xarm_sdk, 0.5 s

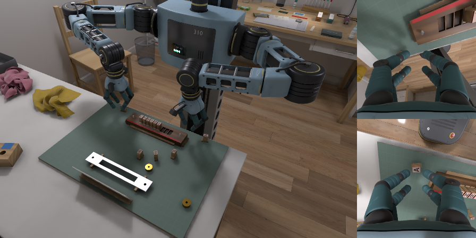R 347 -189 63, 0 0 -100, -22 98 0, 24, tips 19 -20 131, 19 20 131, -19 20 131, -19 -20 131. L 323 123 85, -15 5 -99, -35 -94 1, 24, tips 19 20 131, 19 -21 132, -19 -20 131, -19 20 131. Base. Camera 915 352 659, -67 -32 -66, -46 89 4
right.set_servo_cartesian([347.2, -189.5, 63.2, -179.9, -0.1, -167.3])
right.set_gripper_position(179)
right.move_thumb(19.0, -19.9, 131.3)
right.move_index(18.6, 19.9, 130.9)
right.move_middle(-18.6, 20.4, 130.6)
right.move_ring(-18.6, -20.0, 131.3)
left.set_servo_cartesian([322.9, 123.4, 85.1, 179.5, 9.2, -20.3])
left.set_gripper_position(185)
left.move_thumb(18.6, 19.7, 131.0)
left.move_index(18.6, -20.8, 131.7)
left.move_middle(-18.6, -19.6, 130.6)
left.move_ring(-18.6, 20.0, 131.4)
base.move(0.0, 0.0, 0.0)

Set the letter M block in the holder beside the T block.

right.set_servo_cartesian([347.1, -188.8, 63.5, -179.9, 0.0, -167.3])
right.move_thumb(19.0, -19.8, 131.3)
right.move_index(18.6, 19.8, 130.9)
right.move_middle(-18.6, 20.2, 130.4)
right.move_ring(-18.6, -19.9, 131.3)
left.set_servo_cartesian([300.7, 176.0, 68.9, 180.1, 14.9, 16.9])
left.set_gripper_position(187)
left.move_thumb(18.6, 20.7, 131.0)
left.move_index(18.6, -21.1, 131.6)
left.move_middle(-18.6, -19.7, 130.5)
left.move_ring(-18.6, 19.5, 130.9)
base.move(0.0, -0.1, 0.0)
